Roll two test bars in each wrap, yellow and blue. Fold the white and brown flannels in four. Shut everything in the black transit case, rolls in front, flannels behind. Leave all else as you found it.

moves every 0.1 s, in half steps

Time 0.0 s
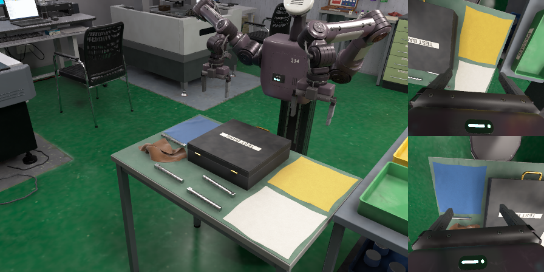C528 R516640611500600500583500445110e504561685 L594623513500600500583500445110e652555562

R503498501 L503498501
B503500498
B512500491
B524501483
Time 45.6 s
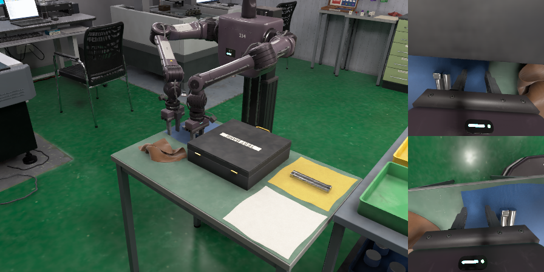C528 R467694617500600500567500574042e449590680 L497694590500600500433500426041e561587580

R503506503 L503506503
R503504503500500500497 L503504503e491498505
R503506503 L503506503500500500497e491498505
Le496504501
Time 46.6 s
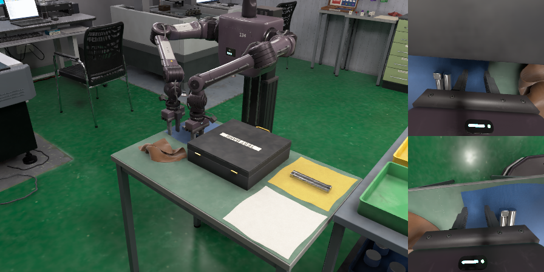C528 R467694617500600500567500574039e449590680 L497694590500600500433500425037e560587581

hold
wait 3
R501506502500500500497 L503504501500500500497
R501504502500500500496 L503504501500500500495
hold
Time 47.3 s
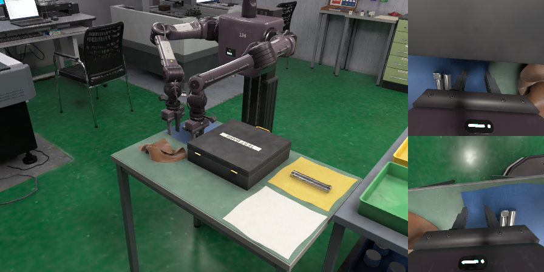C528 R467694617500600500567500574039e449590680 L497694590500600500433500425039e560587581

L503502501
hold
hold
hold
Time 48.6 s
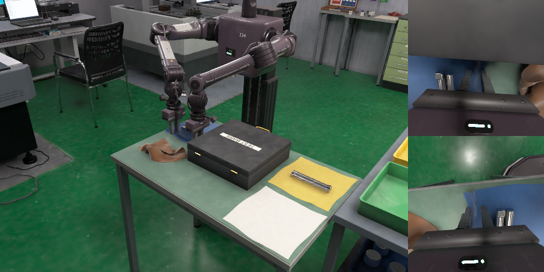C528 R468694618500600500567501574022e449590681 L497694590500600500433500425022e561587580

R504502507 L506502506
R506502506500500500495 L506502506500500500495
R506502506 L508502506
R507502508500500500497 L509502508500500500497
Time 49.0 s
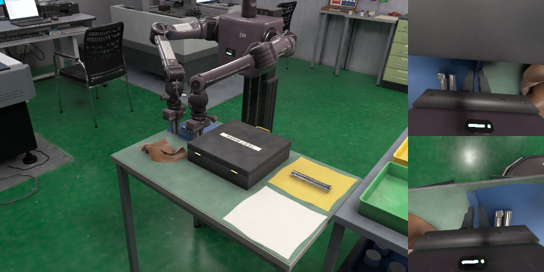C528 R469694618500600500567500574012e449590681 L498694591500600500433500425012e562587580

R505502509 L507502508
R504502507500500500497 L506502506500500500497
R504502507 L506502506
R506502506 L506502506
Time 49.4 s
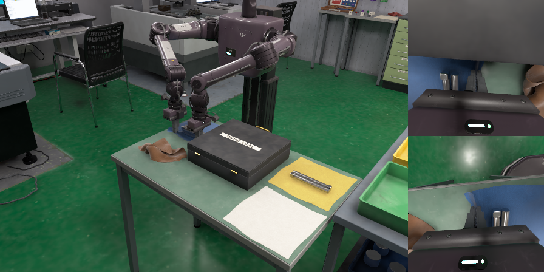C528 R470694619500600500567501574002e448590682 L499694592499600500433499425002e562587580

R506502506 L506502506
R504502507 L506502504
hold
hold
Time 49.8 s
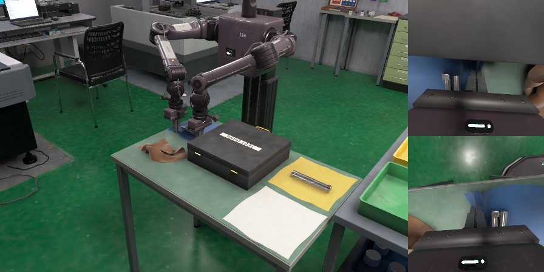C528 R470694620500600500567501574002e448590682 L499694593499600500433499425002e563587580

hold
R503502503 L505502503
hold
hold
hold
hold
hold
hold
R501502504
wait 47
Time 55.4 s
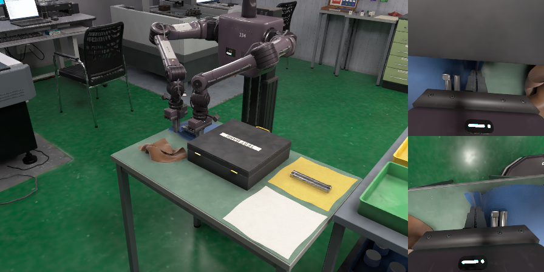C528 R470694620500600500567501574002e448590682 L500694593499600500433499425002e563587580

R501498504499500503500 L503498503498500501500
R504492505495500504500 L503492503495500504500
R504486505492500507500 L503486503492500507500
R504482505490500509500e495484510 L506482504490500509500
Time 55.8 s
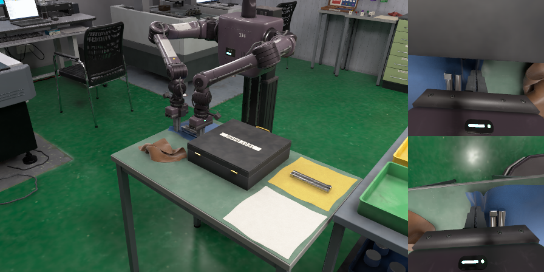C528 R471692621496600495567506574002e447589684 L500692594496600496434494426002e564586579

R504484505490500509500e499484504 L506482506489500510500
R504484505490500509500 L506484504489500510500
R504484507489500510500 L506484504489500510500e508488498
R507484508487500511500 L507484508489500510500e508486498
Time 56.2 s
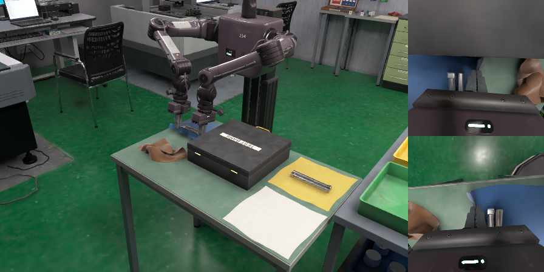C528 R472688622488598487566518573002e446585686 L501688595488598487434482427002e568583578

R509484510487500513500 L507484510487500511500e510490497
R509484510487500513500 L509486510485500513500e506490500
R509486510485500513500 L509486510485500513500e504490501
R510490511485500513500 L510490511487500513500e504498499
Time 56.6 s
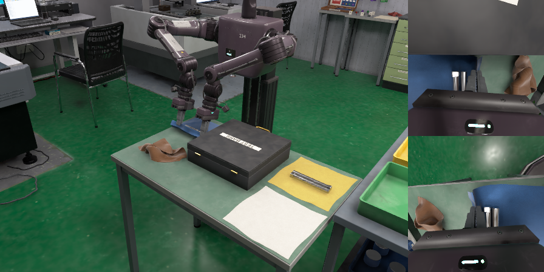C528 R474686624479595477563531571002e445583688 L503686597479595477437469429002e569581578

R510492511485500513500 L510492511487500513500
R510494511487500513500 L512494511485500511500
R510496511487500513500 L510496511485500511500
R510496511487500513500 L510496511485500513500
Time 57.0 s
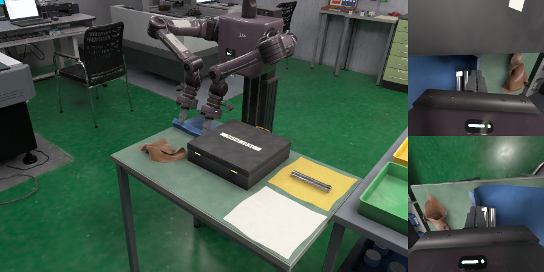C528 R475685626470590467560544567002e445583687 L505685599470589467440455433002e569581578

R510498511487500513500 L512498511487500513500
R510498511487500513500 L512498511487500511500
R510498511487500513500 L510498511487500511500
R507500510487500513500 L510500511487500511500
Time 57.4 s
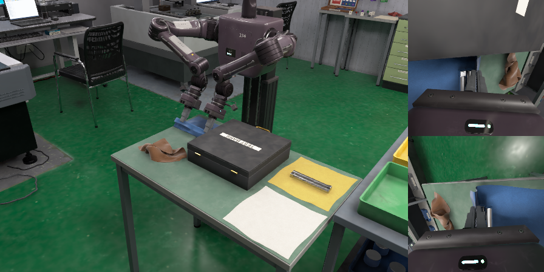C528 R477684628462583459555556562002e447585684 L507684601463583458445444438002e566582579

R507502510487500513500 L509502510487500511500
R509504510487500511500 L509504508487500511500
R509504510489500510500 L507504508489500510500
R507504508490500509500 L507504508490500509500
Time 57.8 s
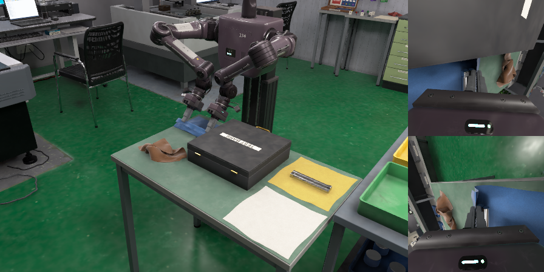C528 R479685630456575451550566556002e450588679 L508685603456576451449435444002e561586581

R507504508492500507500 L507506508492500507500
R507504508494500506500 L507504508494500506500e478512511
R506504506496500506500 L504504507494500506500
R505502503495500504500 L504502505
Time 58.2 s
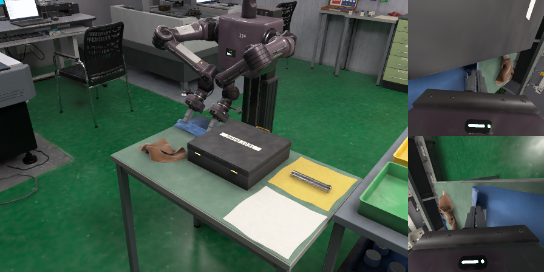C528 R480687631453571448548570553002e453593675 L509687604453571448452430447002e556589583

hold
R503500503
hold
hold
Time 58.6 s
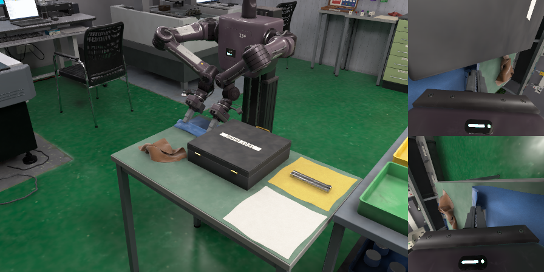C528 R480687631453571447547571552002e453593674 L509687604453571448452430447002e556590583

hold
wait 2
R500494500500500500508 L500496500498500501508
R497492499500500500519 L497492499498500501519
R497492497 L497490499
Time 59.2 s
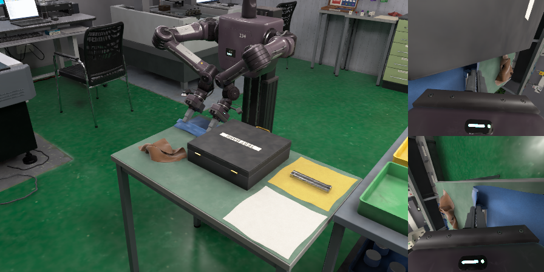C528 R479686631453571447547571553005e453593675 L509686603453571447452429448002e556590583

R499490496501500502521 L497490497500500500524
R499490498 L497492499
R500494500 L500494500
hold
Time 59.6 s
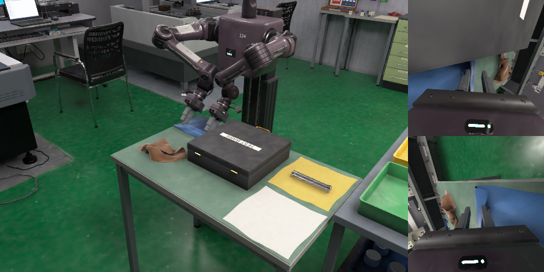C528 R479685630453571447547571553026e453592675 L508685603453571448452429448026e556588583

L501498502
R503498501
hold
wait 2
R500496500503500497497 L503496501503498497497
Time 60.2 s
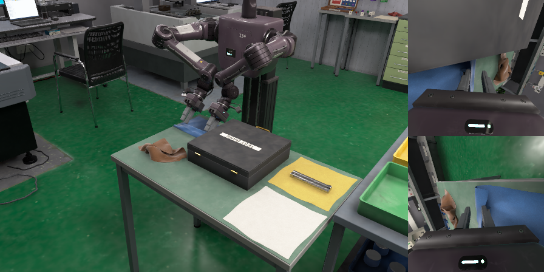C528 R479685630453571447547571553026e453592675 L508685603453571447452429448026e557588583

R500492500508500491494 L500492500508498493493
R502490499511500490500 L498490501511500490500
R501490497515500487490e483472524 L497490503515502487491
R501492496517500486500 L499492503517500486500
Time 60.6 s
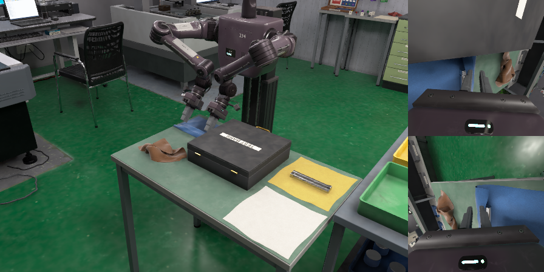C528 R478683629458578454552562558016e449586680 L508683602459578453448438442016e562584580

R501496497516500484500 L498494501517500486497
R501500497517500482500 L496500499520500483500e525482492
R499500496521500481495 L494502500521500481497
R501502496524500477500 L496502501524500477500
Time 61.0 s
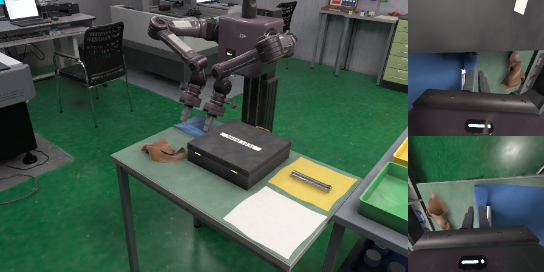C528 R478683628469589466559546566011e446584686 L507683602469589465441454434010e567580578

R501504496527500474500 L496504501528500476500
R501504496529500474500 L496504499530500476500
R501504497529500474497 L496504501529500474500
R501504497526500477500 L496504501526500477500
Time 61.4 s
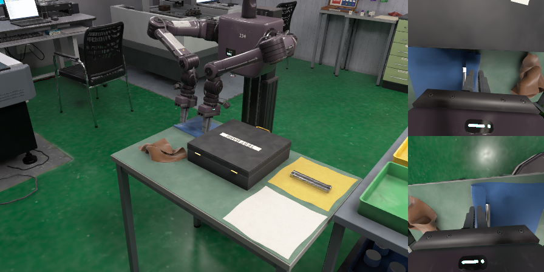C528 R478684627488598486566519573005e445584688 L506684602487598486434481427010e569581578

R501504497523500480500e510502480 L496504501523500480497
R502502499517500486500 L501502502516500484500
R502502499510500491500 L501502502511500490500
R503506501 L501506502
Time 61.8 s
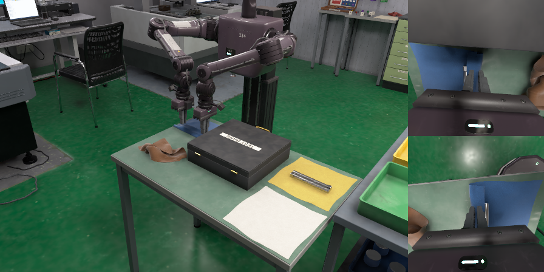C528 R478685626499600499567501575005e446585685 L505685602499600500433499426010e567582578

R501510502502500499500 L501508502
R501512502 L503512501
R501512502 L502514499
R501510502 L501512502
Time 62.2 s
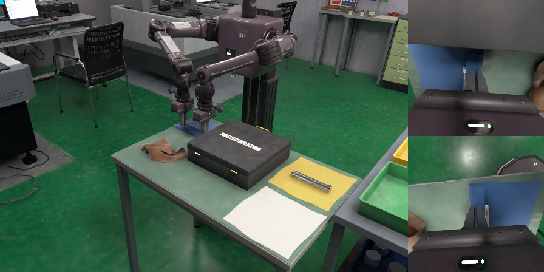C528 R478688626500600500567500575005e447586684 L505688602500600500433500426004e566584578

R503508501 L501508502
R503504501
hold
hold
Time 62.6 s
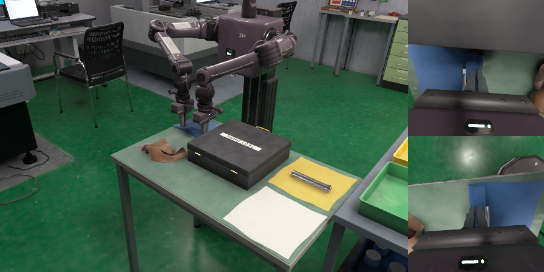C528 R478689626500600500567500575005e447587684 L505689602500600500433500426004e566584578

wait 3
R501500502
L503500501
R501502502
L501502502
R503502503 L501502504
R504502505 L504500505
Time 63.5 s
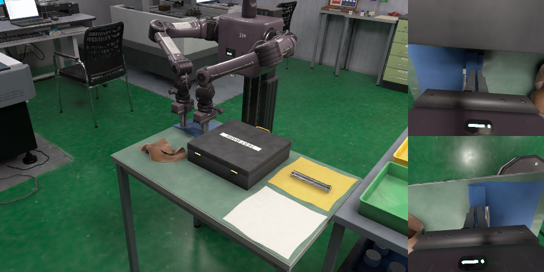C528 R478689626500600500567500575005e447587684 L505689602499600500433500426004e566585578

R507502508 L506500506
R509502510 L509500508
R510502511 L510500511
R511502513 L511500513
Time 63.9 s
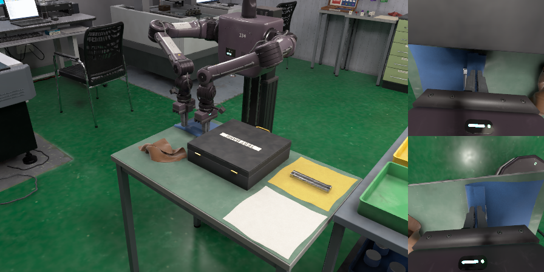C528 R480689628500600500567500575005e446587685 L506689604499600500433500426004e567585578

R509502514 L510500511
R508502512 L509500510
R507502508 L509500508
R506502506
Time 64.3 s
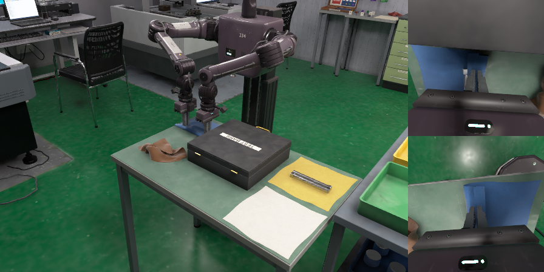C528 R481689629500600500567501574005e446587685 L508689605499600500433500426004e567585578

L503500503
R502502506
hold
hold
hold
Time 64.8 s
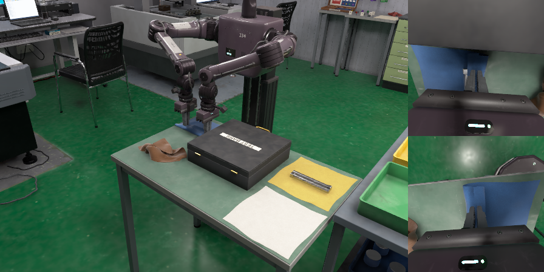C528 R482689630500600500567500574005e446587686 L508689606499600500433500426004e567585578

R501494504 L503494501e495492504
R501488504 L503486501500500500504
R501482502 L501480502
R503482503500500500504 L503480503500500500505
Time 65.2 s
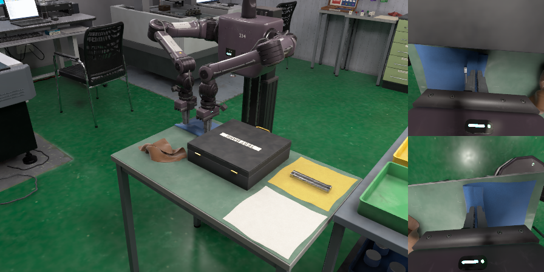C528 R482686630500600500567500575005e446586686 L508686606500600500433500426007e568583578

R503484503 L503484503
R503488503500500500506 L505488503500500500503
R507494510 L511494507
R515498520500500500507 L518498517500500500505
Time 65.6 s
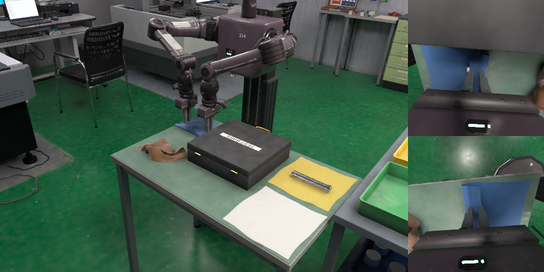C528 R483685631500600500567500574016e445585687 L510685607500600500433500426016e569581578

R524498534e495496510 L529500531
R532498542500500500504e495496510 L538498538500500500505
R538498547e496502508 L543498543
R539500548e497504505 L544498545
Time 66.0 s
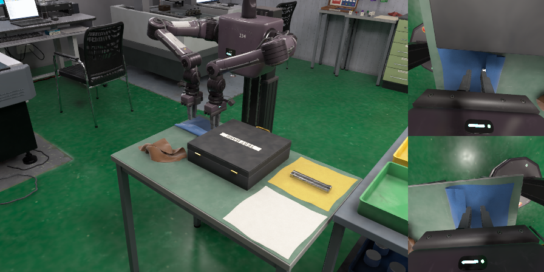C528 R490684641500600500567500575021e444585689 L518684615499600500433500426022e571582577

R536500545 L541500542
R531500538 L536502535
R525504532 L528504529
R521508525500500500503 L523508524
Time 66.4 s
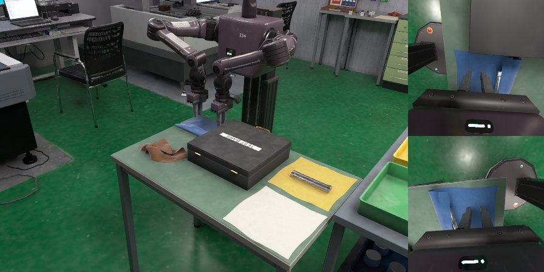C528 R496685648500600500567500575021e444586690 L525685622499600500433500426022e572583576

R520514523 L521514520
R517518522 L521518519
R515520520 L518520517
R514518517 L514520517
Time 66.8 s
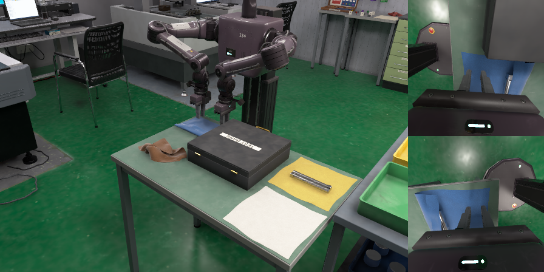C528 R499689653500600500567500575024e444589689 L529689626500600500433500426022e572586576

R510514511 L510514511
R507510508 L507508508e494498502
R504506505 L506504504e493498504
hold
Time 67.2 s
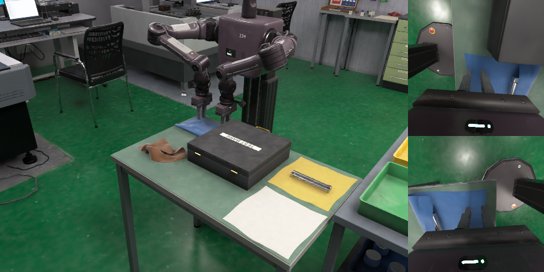C528 R501692654500600500567500575024e444591689 L530691627500600500433500426022e570587576

hold
L501498502500500500500
L501500502
R503502501 L503504503
R503506503 L503506503
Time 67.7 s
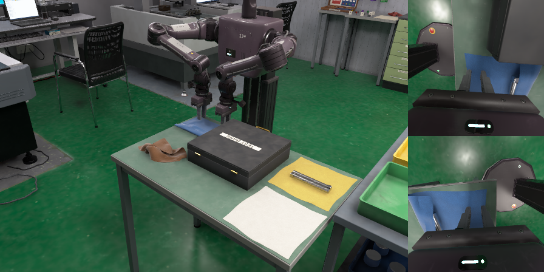C528 R501692654500600500567500575024e444591689 L530692627500600500433500426022e570587576

R504508505 L504506505
R504506505 L504508505
R506506504 L506508506
R506506504e503498495 L506506504
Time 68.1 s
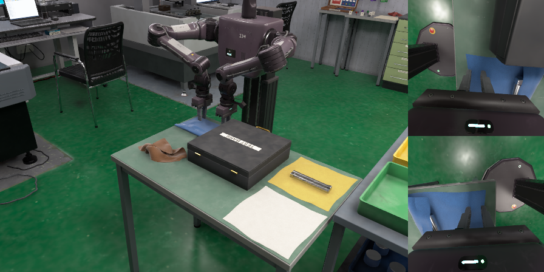C528 R501693655500600500567500575024e444593688 L531693628500600500433500426022e570589577

R504506505 L503504503
L503502503
hold
hold
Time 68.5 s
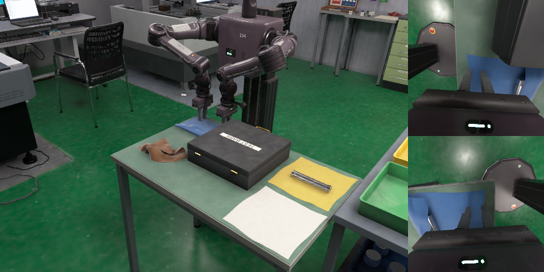C528 R502694655500600500567500575023e445592688 L531694629500600500433500426021e569589577

hold
R501502502500500500494 L500502500500500500496
R500502500500500500490 L500502500500500500490
L499502498500500500490
R497502499500500500490 L497502497500500500490
R497502497500500500492 L496502495500500500491
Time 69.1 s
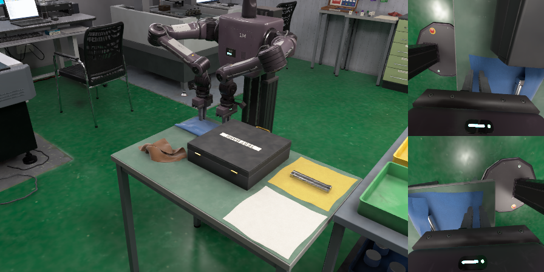C528 R501694655500600500567500575014e445592688 L531694628500600501433500426012e569589577

R497502497 L496502495498500501494
R497502497 L496502495498498501494
R497502497500500500493 L496502495
R497502497 L496502495500500500500
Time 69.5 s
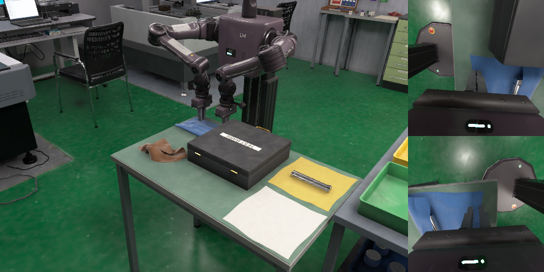C528 R501694654500600500567500575007e444592688 L530694627500600500433500425002e569589577

R497502497
R497502499500500500495 L499502496
hold
hold
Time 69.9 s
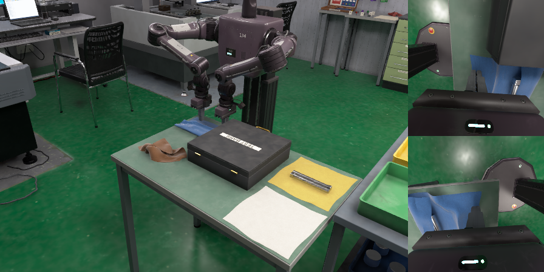C528 R500694653500600500566500575000e444592688 L530694627500600500433500426002e570588576

hold
R501498502 L502498499
R500494500501500502510 L502494499500500500506
R500490500501500502508 L500490500
R500488500498500501514 L501488502500500500513
